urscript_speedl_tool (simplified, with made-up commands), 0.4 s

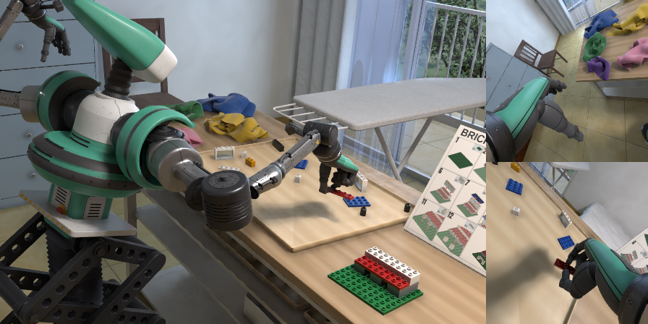R 259 640 1343, -2 100 3, 70 -1 71, 4, tips 18 33 107, 19 59 108, 7 45 63, -10 42 56, -22 42 51. L -570 430 1816, -2 100 -1, -35 -2 -94, 96, tips 15 12 123, 21 -106 124, 4 -106 125, -13 -107 122, -28 -104 102. Base. Camera 719, 2 39 92, 100 -5 0

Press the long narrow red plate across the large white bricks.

right: speedl(in_tool([-0.201, -0.127, -0.009, -0.01, 0.03, 0.15]), a=5)
right: rq_move(255)
right: set_thumb([0.000, 0.000, 0.000])
right: set_index([0.000, 0.000, 0.000])
right: set_middle([0.000, 0.000, 0.000])
right: set_ring([0.000, 0.000, 0.000])
right: set_little([0.000, 0.000, 0.000])
left: speedl(in_tool([0.000, 0.000, 0.000, 0.00, 0.00, 0.00]), a=5)
left: rq_move(0)
left: set_thumb([0.000, 0.000, 0.000])
left: set_index([0.000, 0.000, 0.000])
left: set_middle([0.000, 0.000, 0.000])
left: set_ring([0.000, 0.000, 0.000])
left: set_little([0.000, 0.000, 0.000])
set_base([0.000, 0.000, 0.000])
